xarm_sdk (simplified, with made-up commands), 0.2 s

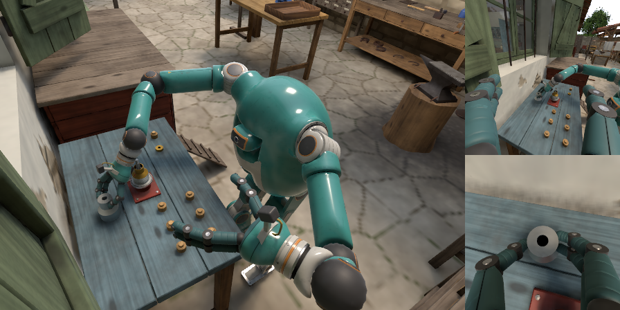R 644 -75 78, 60 17 -78, 26 -96 -1, 41, tips 0 -30 146, 12 29 147, -12 29 146. L 471 359 452, 35 -93 -7, -93 -36 2, 126, tips 0 75 145, 12 -74 147, -12 -74 147. Base. Camera 612 625 852, -41 -61 -68, -86 51 6
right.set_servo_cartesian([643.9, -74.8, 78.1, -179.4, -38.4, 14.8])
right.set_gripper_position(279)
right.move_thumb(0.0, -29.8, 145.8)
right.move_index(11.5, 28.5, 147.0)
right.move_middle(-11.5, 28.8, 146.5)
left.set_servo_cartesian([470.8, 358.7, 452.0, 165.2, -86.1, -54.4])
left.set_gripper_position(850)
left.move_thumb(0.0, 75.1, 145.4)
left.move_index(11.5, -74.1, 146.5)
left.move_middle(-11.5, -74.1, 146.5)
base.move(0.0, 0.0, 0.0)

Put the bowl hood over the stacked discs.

right.set_servo_cartesian([643.8, -74.5, 78.5, -179.3, -38.4, 14.8])
right.set_gripper_position(168)
right.move_thumb(0.0, -27.4, 144.8)
right.move_index(11.5, 27.0, 146.9)
right.move_middle(-11.5, 27.5, 146.6)
left.set_servo_cartesian([471.1, 359.0, 452.0, 165.2, -86.1, -54.4])
